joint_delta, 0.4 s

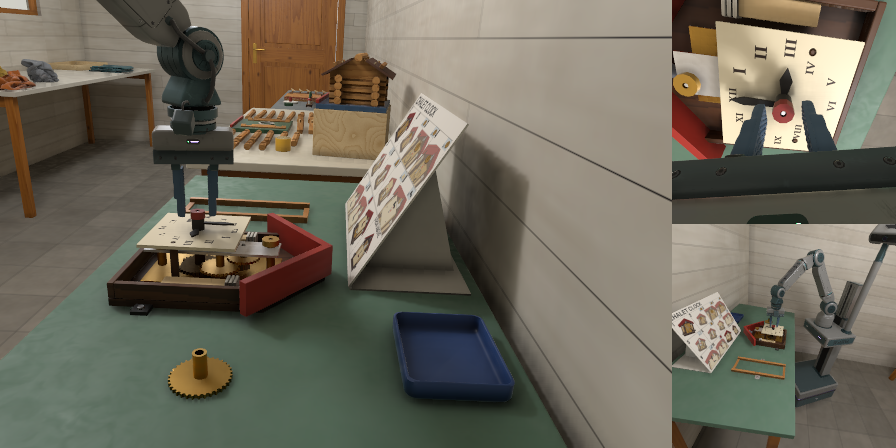R joints 14 29 27 106 -17 49 -55, 542 66 934, 0 1 -100, -97 23 1, 34. Torso joints 496. Base. Camera 414 -680 1186, 41 84 -35, 91 -42 5

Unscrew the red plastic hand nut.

R396483368499580491960500 B500500500
